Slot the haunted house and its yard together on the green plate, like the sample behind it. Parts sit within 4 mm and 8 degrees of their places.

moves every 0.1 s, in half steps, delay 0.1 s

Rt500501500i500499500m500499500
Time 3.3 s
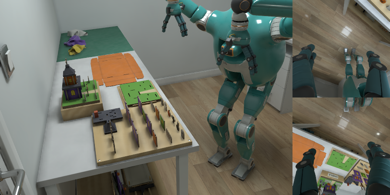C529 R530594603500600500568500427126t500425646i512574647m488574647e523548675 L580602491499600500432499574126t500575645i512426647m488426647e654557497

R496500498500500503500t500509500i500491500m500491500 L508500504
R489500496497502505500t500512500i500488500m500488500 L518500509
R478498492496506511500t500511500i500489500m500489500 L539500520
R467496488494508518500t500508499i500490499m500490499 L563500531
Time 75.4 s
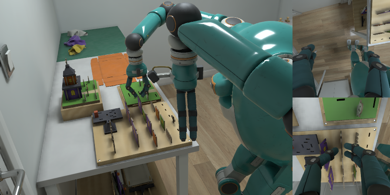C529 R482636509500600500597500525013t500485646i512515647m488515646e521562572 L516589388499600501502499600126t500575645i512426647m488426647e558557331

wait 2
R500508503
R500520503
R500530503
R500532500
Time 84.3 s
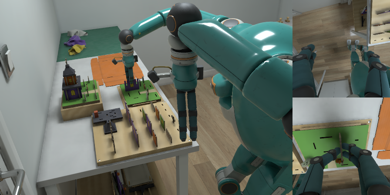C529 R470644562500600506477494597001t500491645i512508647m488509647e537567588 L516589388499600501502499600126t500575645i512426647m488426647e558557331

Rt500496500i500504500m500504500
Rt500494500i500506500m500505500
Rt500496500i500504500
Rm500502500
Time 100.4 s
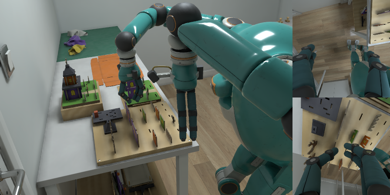C529 R477626478501600501581499558013t500484645i512515647m488514647e508559546 L516589388499600501502499600126t500575645i512426647m488426647e557557331

R502514439498536501500
R502518442500532500500
R502522452500526500500
R501524463498522501500
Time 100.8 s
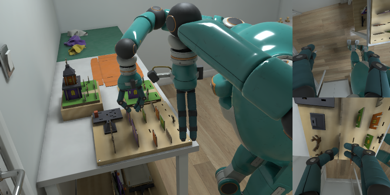C529 R478629465500600501593500536013t500484645i512515647m488514647e505561534 L516589388499600501502499600126t500575645i512426647m488426647e557557331

R501522479500514503500
R500518490
R500510497500502500500
R500504500
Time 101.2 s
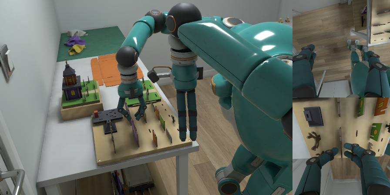C529 R478634459499600501597501525013t500484645i512515647m488514647e504563529 L516589388499600501502499600126t500575645i512426647m488426647e557557331

hold
hold
hold
R498512501
R497524503
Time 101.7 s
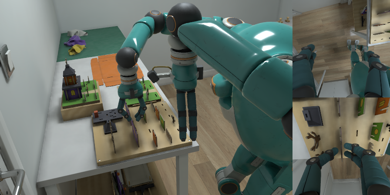C529 R478634459499600501597501525013t500484645i512515647m488514647e504563529 L516589388499600501502499600126t500575645i512426647m488426647e557557331

R498534501
R498538501
R500532500
R500520500e499504496
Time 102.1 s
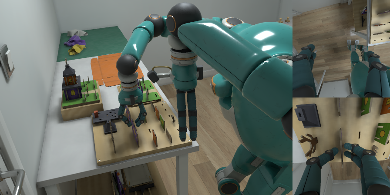C529 R478642460499600501597501525013t500484645i512515647m488514647e503568529 L516589388499600501502499600126t500575645i512426647m488426647e557557331

R499508498
R500502500
hold
Rt500504500i500495500m500496500
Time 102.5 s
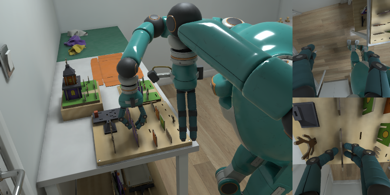C529 R478644460499600501597501525013t500484645i512515647m488514647e503567528 L516589388499600501502499600126t500575645i512426647m488426647e558557331

Rm500495500
Rt500505500i500494500m500495500
Rt500505500i500494500m500495500
Rt500504500i500494500m500495500
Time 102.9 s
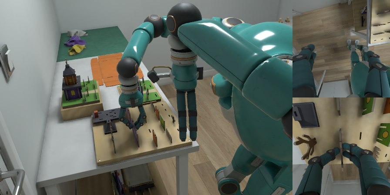C529 R478644460499600501597501525003t500489645i512509647m488509647e503567529 L516589388499600501502499600126t500575645i512426647m488426647e557557331

Rt500502500m500495500
Rt500504498i500496498m500497498
Rt500512494i500492495m500493496
Rt500518490i500487493m500488493
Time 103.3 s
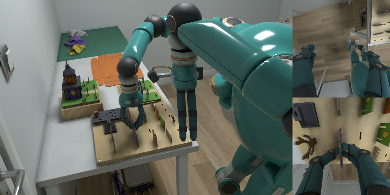C529 R478643460499600501597501525001t500490646i512507647m488508647e503567529 L516589388499600501502499600126t500575645i512426647m488426647e557557331

Rt500519490i500486493m500487493
Rm500487494
Rt500517491
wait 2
R500492500
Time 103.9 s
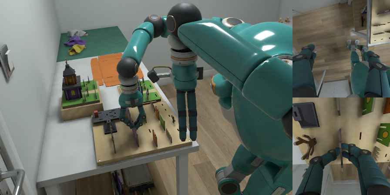C529 R478644460499600501597501525000t500491645i512507646m488507646e503567528 L516589388499600501502499600126t500575645i512426647m488426647e557557331

R500484500
R500472500
R500464500
R500452503
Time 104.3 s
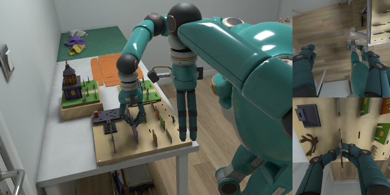C529 R478639460499600501597501525000t500491645i512507646m488507646e503566529 L516589388499600501502499600126t500575645i512426647m488426647e557557331

R498442514
R498438532
R494442551500500497500
R491448572
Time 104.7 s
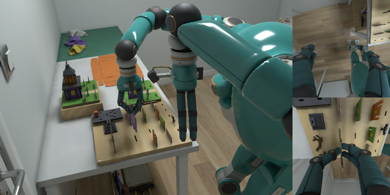C529 R477627465499600501597501525000t500491645i512507646m488507646e505559533 L516589388499600501502499600126t500575645i512426647m488426647e558557331

R487456590
R486464598
R486472601500500497500
R487480602e532492572
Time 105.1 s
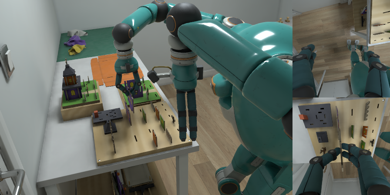C529 R475618484500600501597500525000t500491645i512507646m488507646e509555547 L516589388499600501502499600126t500575645i512426647m488426647e558557331

R487488602e534494568
R487492605502500499500e536496564
R487496605
R486498604502500499500
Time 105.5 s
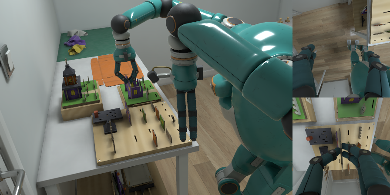C529 R472615506502600501597498525000t500491645i512507646m488507646e517554563 L516589388499600501502499600126t500575645i512426647m488426647e557558331

R486504604
R484506605502500499500
R485510602
R486514594502500499500
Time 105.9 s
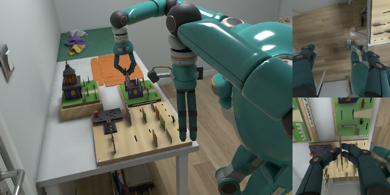C529 R469616528503600501597497525000t500491644i512507646m488507646e525556574 L516589388499600501502499600126t500575645i512426647m488426647e558557331

R489518586
R491522572502500499500e518504519
R491522559
R494522543502500499500
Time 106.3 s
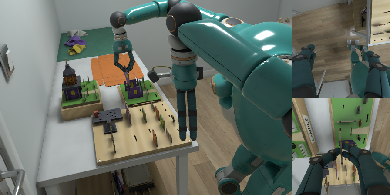C529 R466620546504600502597496525000t500491644i512507646m488507646e530558580 L516589388499600501502499600126t500575645i512426647m488426647e558557331

R497526531
R497520515
R498512507
R498506501
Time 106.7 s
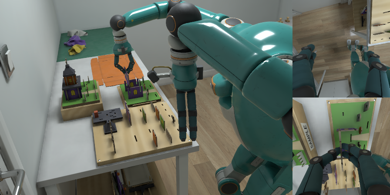C529 R466625551505600502597495525000t500491644i512507646m488507646e531560582 L516589388499600501502499600126t500575645i512426647m488426647e558557331

R500502500
hold
R500500500
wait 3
R500502500
R500504500
R498508501499502498500
